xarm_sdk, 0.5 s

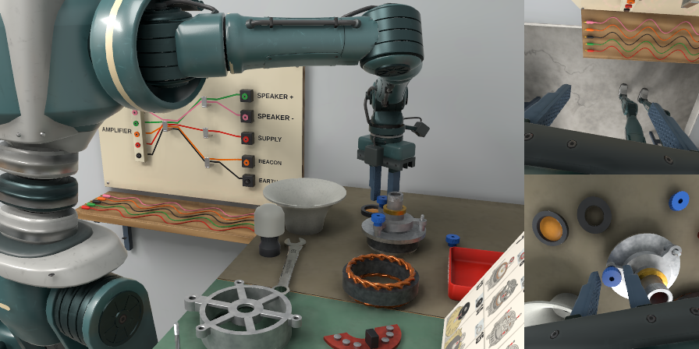R 485 -406 84, 0 -1 -100, -38 -93 0, 33. L 442 372 251, 0 0 -100, 0 -100 0, 110. Base. Camera -543 -737 481, 81 49 -31, 51 -86 -2
right.set_servo_cartesian([485.0, -405.5, 84.4, 179.8, -0.3, -22.2])
right.set_gripper_position(251)
left.set_servo_cartesian([442.4, 371.9, 251.0, 180.0, 0.0, 0.0])
left.set_gripper_position(850)
base.move(0.0, 0.0, 0.0)

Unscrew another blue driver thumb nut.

right.set_servo_cartesian([484.9, -405.3, 84.1, 180.4, -0.2, -91.7])
left.set_servo_cartesian([442.4, 371.8, 250.9, 180.0, 0.0, 0.0])
